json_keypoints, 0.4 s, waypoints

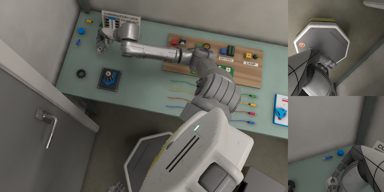R 632 -331 880, 20 49 -85, 91 -42 -3, 11, tips 15 29 134, 17 62 136, 7 49 68, -11 46 60. L 216 181 728, -13 -99 2, 16 0 99, 104, tips 9 10 133, 25 -112 135, 6 -113 135, -11 -113 131. Base. Camera 162 35 1920, 14 -25 -96, -85 -52 1
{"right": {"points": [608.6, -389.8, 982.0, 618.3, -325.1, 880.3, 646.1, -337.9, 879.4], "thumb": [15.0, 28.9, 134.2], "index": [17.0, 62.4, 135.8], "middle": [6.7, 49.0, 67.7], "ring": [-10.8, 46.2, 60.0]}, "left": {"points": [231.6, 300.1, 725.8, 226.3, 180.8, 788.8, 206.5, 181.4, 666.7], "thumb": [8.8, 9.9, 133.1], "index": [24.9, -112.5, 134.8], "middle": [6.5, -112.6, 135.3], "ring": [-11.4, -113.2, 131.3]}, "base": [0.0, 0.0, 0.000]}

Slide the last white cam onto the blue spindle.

{"right": {"points": [615.2, -374.1, 992.6, 599.1, -311.3, 891.2, 619.1, -310.6, 890.4], "thumb": [15.9, 44.6, 130.2], "index": [19.2, 47.7, 130.6], "middle": [6.7, 48.4, 67.9], "ring": [-10.8, 46.0, 60.3]}, "left": {"points": [231.7, 299.9, 726.1, 226.3, 180.5, 788.9, 206.5, 181.2, 666.8], "middle": [6.5, -112.5, 135.3]}, "base": [-0.6, -0.1, 0.000]}
